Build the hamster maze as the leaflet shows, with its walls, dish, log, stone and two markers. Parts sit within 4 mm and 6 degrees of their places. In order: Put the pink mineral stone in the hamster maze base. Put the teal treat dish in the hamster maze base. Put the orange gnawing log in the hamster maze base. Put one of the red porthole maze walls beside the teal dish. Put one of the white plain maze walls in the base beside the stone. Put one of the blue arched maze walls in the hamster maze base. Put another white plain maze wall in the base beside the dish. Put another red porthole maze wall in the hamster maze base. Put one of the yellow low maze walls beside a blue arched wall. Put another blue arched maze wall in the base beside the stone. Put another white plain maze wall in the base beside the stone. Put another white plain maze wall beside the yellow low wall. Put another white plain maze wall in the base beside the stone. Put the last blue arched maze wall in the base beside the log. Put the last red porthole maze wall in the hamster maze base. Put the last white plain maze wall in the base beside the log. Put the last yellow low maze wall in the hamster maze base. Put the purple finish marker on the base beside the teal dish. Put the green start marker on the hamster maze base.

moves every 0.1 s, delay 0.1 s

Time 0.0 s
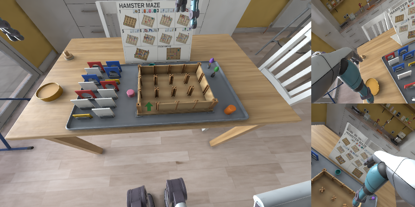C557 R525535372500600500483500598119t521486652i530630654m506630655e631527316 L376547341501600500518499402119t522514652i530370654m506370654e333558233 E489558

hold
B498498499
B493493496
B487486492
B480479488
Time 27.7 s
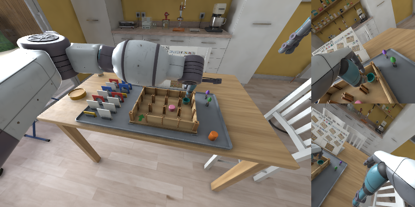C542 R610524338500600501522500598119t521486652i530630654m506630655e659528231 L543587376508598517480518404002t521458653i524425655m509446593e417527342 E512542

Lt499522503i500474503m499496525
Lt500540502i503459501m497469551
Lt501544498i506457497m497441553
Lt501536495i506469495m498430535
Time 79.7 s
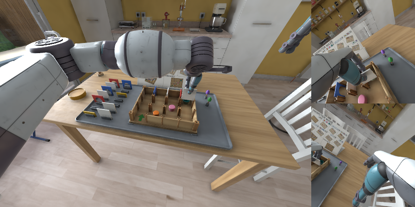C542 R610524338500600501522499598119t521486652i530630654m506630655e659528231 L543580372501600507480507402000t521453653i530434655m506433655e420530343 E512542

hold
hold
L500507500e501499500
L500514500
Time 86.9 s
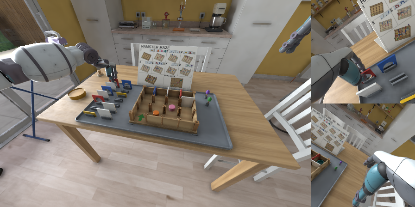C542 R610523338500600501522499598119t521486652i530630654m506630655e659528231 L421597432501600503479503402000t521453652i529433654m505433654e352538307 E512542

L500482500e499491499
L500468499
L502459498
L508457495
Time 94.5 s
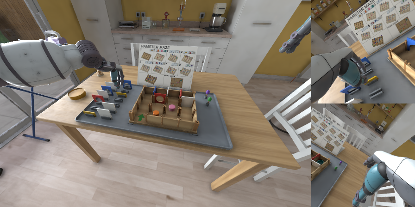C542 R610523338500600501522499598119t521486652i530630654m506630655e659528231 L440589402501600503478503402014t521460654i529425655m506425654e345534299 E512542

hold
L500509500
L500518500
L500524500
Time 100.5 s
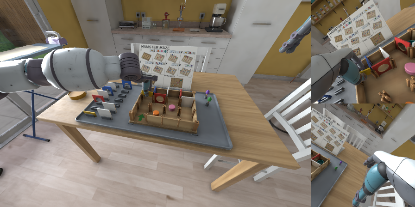C541 R610523338500600501522499598119t521486652i530630654m506630655e659528231 L485594384502600508479508402000t522451653i529431654m506430653e367536320 E512542

L500521501t501489496i500509497m500503499e500505500
L500514501t500497499i500503499m499500500
L500506500t500507502i500495501m500494502
Lt500510502i500493501m500492502
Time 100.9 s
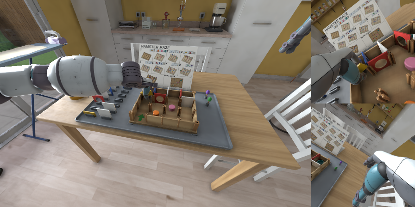C542 R610524338500600500522500598119t521486652i530630654m506630655e659528231 L485601384502600507479508402000t521448652i529433654m506433652e367539320 E512542

hold
hold
Lt500502500
Lt500501500
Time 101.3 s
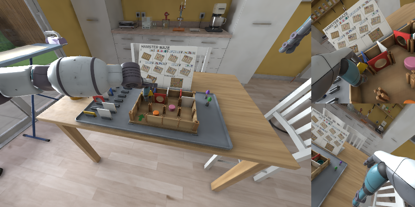C542 R610524338500600501522499598119t521486652i530630654m506630655e659528231 L485602384502600508479508402011t521457653i529427655m506425654e367539320 E512542

hold
L500499500t500502500i500498500
L499496501499500498500
L498492501499500494500
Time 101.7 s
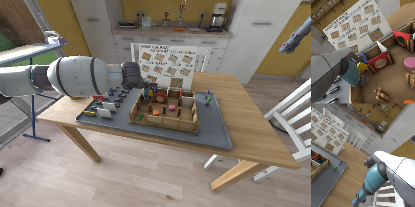C542 R610524338500600501522499598119t521486652i530630654m506630655e659528231 L485601384502600507479508402013t521458653i529426655m506425654e367539320 E512542

L496488501497500490500
L495485501496500486500
L495485501495500483500
L495486501495501482500
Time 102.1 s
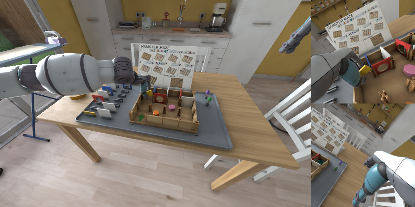C542 R610524338500600501522499598119t521486652i530630654m506630655e659528231 L485596384518598503481506402014t521459653i529425655m506425654e361540315 E512542

L495490502495501483500
L496494502495500484500e483501483
L497497501496500487500
L498498501497500491500
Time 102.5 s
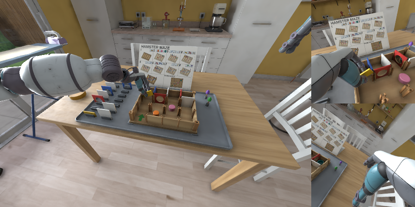C542 R610524338500600501522499598119t521486652i530630654m506630655e659528231 L484592385541591495481503402014t521459653i529425655m506425654e354541308 E512542

L499499500499500495500
hold
L500500500500500499500
hold
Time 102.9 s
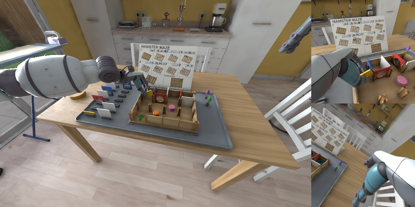C542 R610524338500600501522499598119t521486652i530630654m506630655e659528231 L484592384546588494481503402014t521459653i529425655m506425654e351541305 E512542

hold
L500501500500500501500t500498500i500502500m500501500
L501501500t500495500i500506500m500504500
L501501500501501501500t500495500
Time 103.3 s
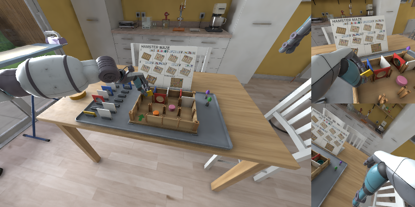C542 R610524338500600501522499598119t521486652i530630654m506630655e659528231 L484592385546588493481503402013t521459653i529425655m506426654e351542306 E512542

L501500500t500495500i500506500m500505500
L500500500500500500500t500495500i500506500m500505500
Lt500495500i500506500
Lt500501500i500501499m500502500
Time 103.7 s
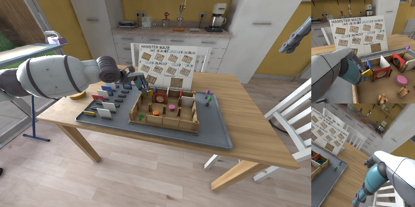C542 R610524338500600501522499598119t521486652i530630654m506630655e659528231 L484592385546589494480503402002t521454654i529432656m506431655e352542306 E512542

Lt501493497i500506497m500501498
Lt501486495i500509496m500503498
Lt502480493i500512496m500505498
Lm500505498
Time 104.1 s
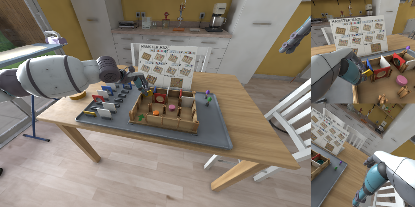C542 R610524338500600501522499598119t521486652i530630654m506630655e659528231 L484592385546589494480503402001t521453653i530433655m506432654e352542306 E512542

hold
Li499512495
hold
hold
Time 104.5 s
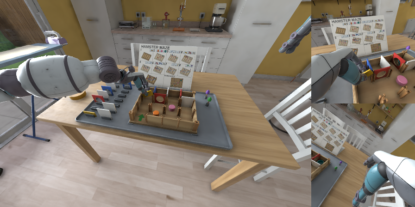C542 R610524338500600501522499598119t521486652i530630654m506630655e659528231 L484592385546589494480503402000t522453653i530434655m506432654e352542306 E512542

L500498500500500502500
L500495500501500504500
L502491500502500509500
L503487499503500514500
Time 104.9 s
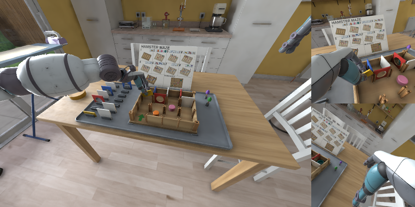C542 R610524338500600501522499598119t521486652i530630654m506630655e659528231 L484591385542591495480503402000t521453653i530434655m506432654e352541306 E512542

L504485499504499517500
L504485499504499519500
L506487499503499519500e524481523
L506488499503499518500e525480522
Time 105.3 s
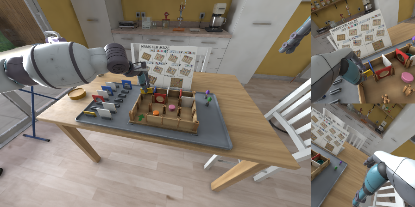C542 R610524338500600501522500598119t521486652i530630654m506630655e659528231 L484585385519598500481504402000t521453653i530434655m506432654e359536313 E512542

L505492499503500514500
L504494499502500509500
hold
hold
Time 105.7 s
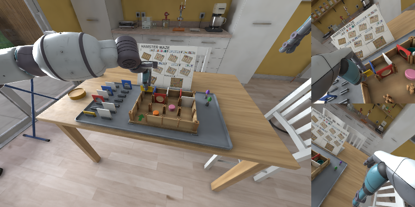C542 R610523338500600501522500598119t521486652i530630654m506630655e659528231 L485582384502600504481504402000t521453653i530434655m506432654e367530320 E512542

L500500500500500501500
hold
hold
L500508500
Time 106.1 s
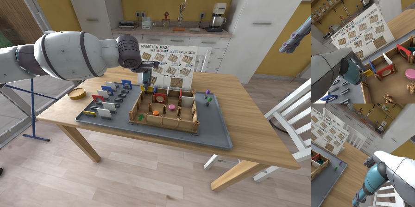C542 R610523338500600501522499598119t521486652i530630654m506630655e659528231 L485582384501600504481504402000t521453653i530434655m506432654e368530321 E512542

L500514500501499500500
L500515500
L500512500
L500511500
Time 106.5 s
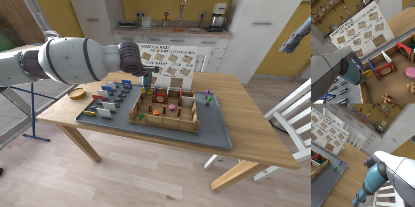C542 R610523338500600501522499598119t521486652i530630654m506630655e659528231 L485587384501600505482505402000t521453653i530434655m506432654e368532321 E512542

L500509500
L500505500
hold
hold
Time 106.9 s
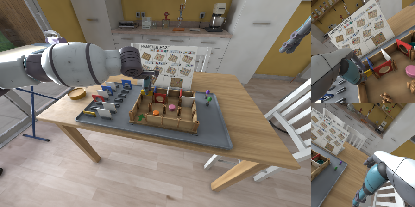C542 R610523338500600501522499598119t521486652i530630654m506630655e659528231 L485590384501600505482505402000t521453653i530434655m506432654e368534321 E512542

hold
L500506500e500500500
L500514500e500503500
L500519500e500507500
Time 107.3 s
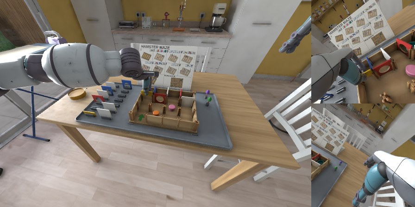C541 R610523338500600501522499598119t521486652i530630654m506630655e659528231 L485592384501600505482505402000t521453653i530434655m506432654e368534321 E512542

L500521500e500509500
L500519500e500508500
L500515500t502486495i499508497m500504498e498507499
L500510500t500495499i500503499m500501500e498505499
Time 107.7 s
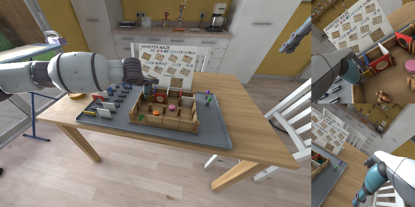C542 R610524338500600501522499598119t521486652i530630654m506630655e659528231 L485600384501600505482505402000t521453653i530434655m506432654e368537321 E512542

L500506500t500501500i500499500m500499500e500502500
hold
L500501500t500501500i500499500m500499500
Lm500499500
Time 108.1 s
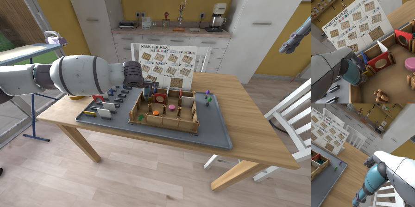C542 R610524338500600501522499598119t521486652i530630654m506630655e659528231 L485602384501600505482505402003t521455654i530432655m506431654e368539321 E512542

Lt500503500i500497500m500497500
Lt500505500i500493500m500495500
Li500494500m500496500
Lt500501500i500497500
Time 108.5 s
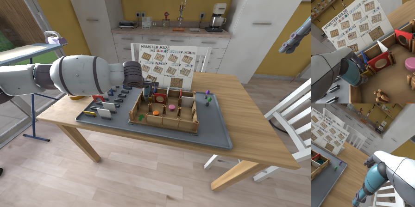C542 R610524338500600501522499598119t521486652i530630654m506630655e659528231 L485602384501600505482505402011t521458654i530427655m506427654e368539321 E512542

L500498500
L500492500
L500483500
L500472500
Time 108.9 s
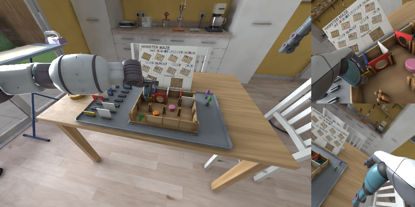C542 R610524338500600501522500598119t521486652i530630654m506630655e659528231 L485600384501600505482505402012t521459654i530426655m506426654e368538321 E512542

L500466501i500499500m500499500e497484499
L497469504t500501500e496484498
L492476508e494489496
L483483518499501500500e491494493
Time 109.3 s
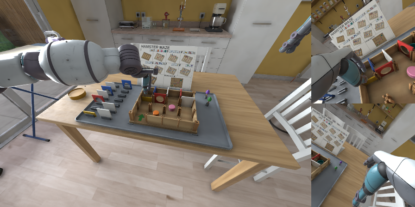C541 R610523338500600501522499598119t521486652i530630654m506630655e659528231 L484587386501600505482505402013t521459654i530425655m506425654e367532321 E512542

L474489527e489496491
L467494534e487497489
L464497537
L462499538500501500500
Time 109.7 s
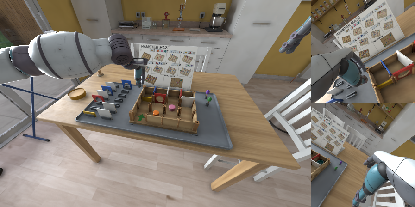C542 R610524338500600501522499598119t521486652i530630654m506630655e659529231 L473583398501600504480504402014t521460654i530425655m506425654e363531317 E512542

L462501538
L463501539e493501494
L463503538500500500500e495500496
L465505535e498502498
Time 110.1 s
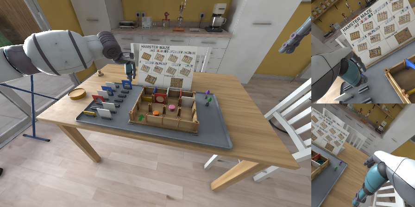C542 R610524338500600501522499598119t521486652i530630654m506630655e659528231 L457583414501600503479503402014t521460654i530425655m506425654e360531314 E512542

L470508531e499504499
L480512521501501500500e500504500
L489516510
L496509505
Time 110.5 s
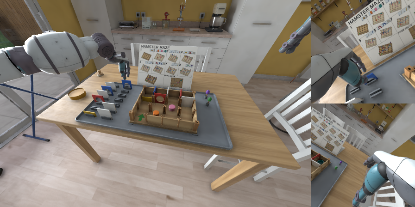C542 R610523338500600501522499598119t521486652i530630654m506630655e659528231 L446587426501600503478503402014t521460654i530425655m506425654e360533314 E512542

hold
hold
L500499499
hold
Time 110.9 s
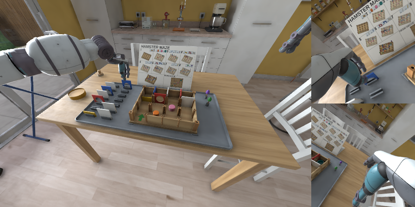C541 R610523338500600501522499598119t521486652i530630654m506630655e659528231 L445589426501600503478503402014t521460654i530425655m506425654e360534314 E512542

hold
L500510500
L500520500t500497500i500503500m500502500
L500522500t500495500i500505500m500505500
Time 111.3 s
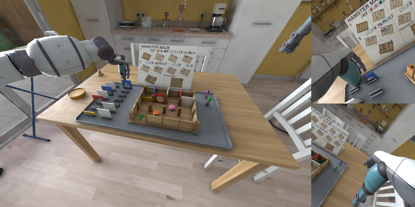C541 R610523338500600501522499598119t521486652i530630654m506630655e659528231 L445591426501600503478504402014t521460654i530425655m506425654e359534314 E512542

L500517500t501494499i500504499m500501500
L500508500t500498500i500502500m500501500
Lt500498499i500502499m500501499
L500500500t500494498i500505499m500503499
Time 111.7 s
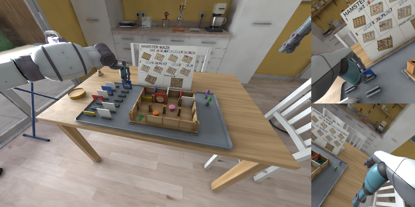C542 R610523338500600501522499598119t521486652i530630654m506630655e659528231 L445597426501600503478503402006t522455653i530429655m506427654e360537314 E512542

Lt500499500i500502500m500501500
Lt500502500i500499500m500504500
Lm500504501
Lt500501500
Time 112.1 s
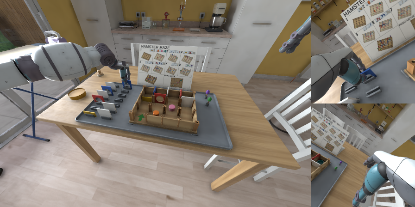C542 R610523338500600501522499598119t521486652i530630654m506630655e659528231 L445597426501600503478504402004t521455653i530430655m506430654e360537314 E512542

Lt500499500m500499500
Lt501492498i500505499m500501499
Lt501486495i499509497m500503497
Lt502484494i499511496m500506497
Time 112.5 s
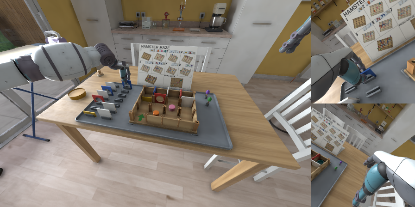C542 R610523338500600501522499598119t521486652i530630654m506630655e659528231 L445597426501600503478503402002t522453653i530431654m506431655e360537314 E512542

hold
hold
L500492500
L500482500e500491500
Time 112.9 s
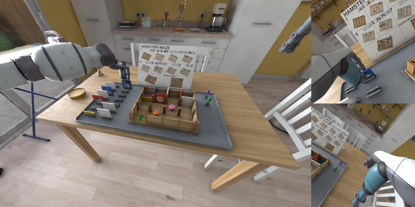C542 R610523338500600501522499598119t521486652i530630654m506630655e659528231 L445597426501600503478503402000t522452652i529432654m505432654e360537314 E512542

L500469500500502500500t501486496m501505498e499487499
L502461499500504500500e499486499
L507458495499509500500e500487500
L513460491499515500500e499487498
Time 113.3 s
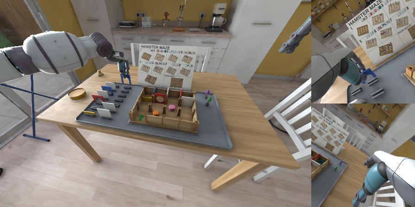C541 R610524338500600501522499598119t521486652i530630654m506630655e659528231 L446583426501600504474504403000t521452652i529432654m506432654e359533314 E512542

L522468484500517499500
L530477479500518499500
L536489475500518500500
L538494474500518500500
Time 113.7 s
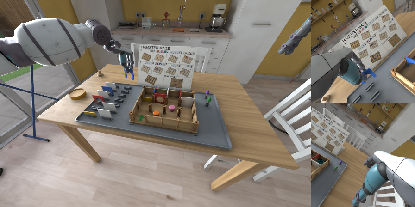C541 R610524339500600501522500598119t521486652i530630654m506630655e659529231 L456572419502600503450504413000t521452652i529432654m506432654e360530314 E512542

L539499472499519499500e506501506
L539499473499519499500e508498507
L539500473500519499500
L539499473500519499500
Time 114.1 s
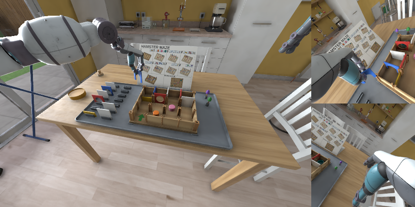C542 R610524338500600501522499598119t521486652i530630654m506630655e659529231 L473570406503600503429504430000t521452652i529432654m506432654e362529316 E512542

L539502472499518499500
L540501473499518499500e516502513
L539502473499519500500e515501512
L539500473500519500500e517503513
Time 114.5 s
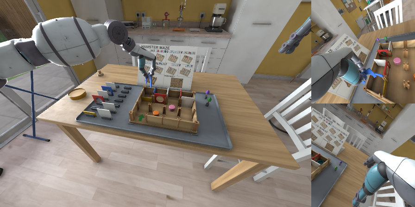C542 R610524338500600501522500598119t521486652i530630654m506630655e659528231 L489570394504600502412505452000t521452652i529432654m506432654e367530320 E512542

L539499473500519499500e520504514
L539500473499518499500e522504515
L538501473499518499500e525505516
L538502473500519500500e525506515
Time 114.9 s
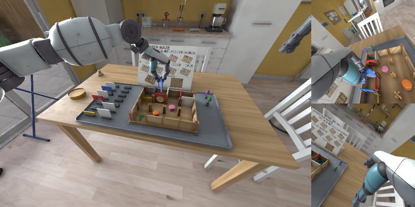C541 R610523338500600501522499598119t521486652i530630654m506630655e659528231 L506570382505600501403505478000t521452652i529432654m506432654e376531326 E512542

L539500473500519499500e529505516
L539500473499518499500e530505516
L536503475499517500500e530506515
L532504478500515500500e529506513
